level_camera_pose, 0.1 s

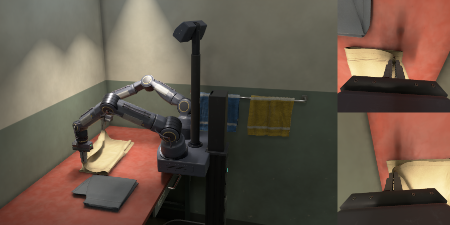R -487 847 2209, -23 97 7, 93 23 -27, 2. L -516 882 1766, 0 100 0, -96 0 28, 8. Base. Camera 1768, -1 32 95, 100 2 0
R378712802477597507593523473002 L371720692500600500404500528008 B500500500

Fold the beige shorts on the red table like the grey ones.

R375719803477597507593524473001 L370723692500600500404500528004
